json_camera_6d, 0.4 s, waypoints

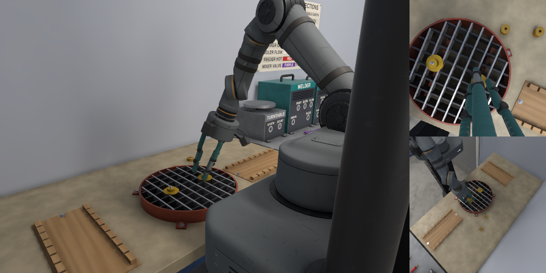R -7 115 910, -34 87 35, -29 -45 85, 40. Base. Camera 440, -1 -95 -30
{"arm": {"position": [-0.007, 0.115, 0.910], "rotation": [-0.895, -0.189, -0.403, -0.286, -0.448, 0.847], "gripper": 0.040}, "base": [0.000, 0.000, 0.000]}

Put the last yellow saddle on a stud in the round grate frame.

{"arm": {"position": [-0.009, 0.102, 0.909], "rotation": [-0.895, -0.189, -0.403, -0.287, -0.447, 0.847], "gripper": 0.040}, "base": [0.000, 0.000, 0.000]}
